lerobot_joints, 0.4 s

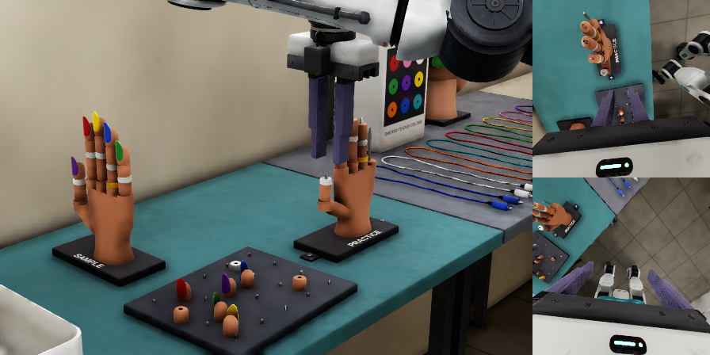R joints 116 5 -85 88 116 -98 86, 370 45 348, 0 0 -100, -1 -100 0, 128. L joints -34 102 33 117 -82 84 -4, 369 394 185, 1 0 -100, -61 -79 -1, 30. Torso joints 375. Camera -824 390 553, 94 8 -32, 8 -100 0
{"right_j1.pos": 115.7, "right_j2.pos": 5.2, "right_j3.pos": -84.6, "right_j4.pos": 87.6, "right_j5.pos": 115.5, "right_j6.pos": -98.0, "right_j7.pos": 85.9, "right_grip.pos": 100, "left_j1.pos": -34.0, "left_j2.pos": 102.2, "left_j3.pos": 32.9, "left_j4.pos": 117.1, "left_j5.pos": -82.0, "left_j6.pos": 83.6, "left_j7.pos": -4.3, "left_grip.pos": 23, "t1.pos": 374.8}

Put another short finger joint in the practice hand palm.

{"right_j1.pos": 115.9, "right_j2.pos": 5.2, "right_j3.pos": -84.6, "right_j4.pos": 87.6, "right_j5.pos": 115.6, "right_j6.pos": -98.1, "right_j7.pos": 85.9, "right_grip.pos": 100, "left_j1.pos": -36.5, "left_j2.pos": 74.3, "left_j3.pos": 36.4, "left_j4.pos": 127.9, "left_j5.pos": -100.9, "left_j6.pos": 96.8, "left_j7.pos": -9.8, "left_grip.pos": 23, "t1.pos": 373.7}
